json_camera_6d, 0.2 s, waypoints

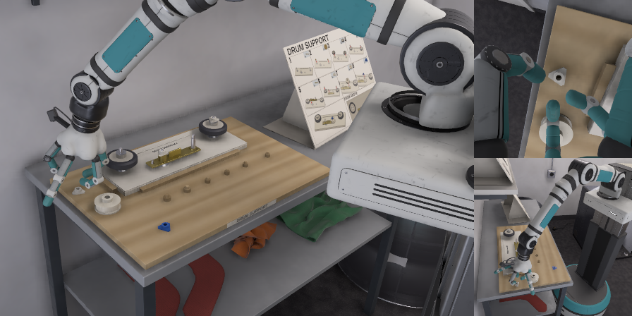R -372 47 1259, -30 78 55, 95 23 19, 34, tips 0 -27 134, 111 -36 130, 14 20 132, -14 19 132, -112 -36 130. Base. Camera 748, 7 -86 -50
{"arm": {"position": [-0.372, 0.047, 1.259], "rotation": [-0.024, -0.581, 0.814, 0.953, 0.234, 0.195], "gripper": 0.034, "thumb": [0.000, -0.027, 0.134], "index": [0.111, -0.036, 0.130], "middle": [0.014, 0.020, 0.132], "ring": [-0.014, 0.019, 0.132], "little": [-0.112, -0.036, 0.130]}, "base": [0.000, 0.000, 0.000]}

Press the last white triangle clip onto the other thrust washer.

{"arm": {"position": [-0.372, 0.056, 1.268], "rotation": [-0.025, -0.547, 0.837, 0.979, 0.158, 0.133], "gripper": 0.027, "thumb": [0.000, -0.024, 0.130], "index": [0.111, -0.036, 0.130], "middle": [0.011, 0.016, 0.130], "ring": [-0.011, 0.016, 0.130], "little": [-0.111, -0.036, 0.131]}, "base": [0.000, 0.000, 0.000]}
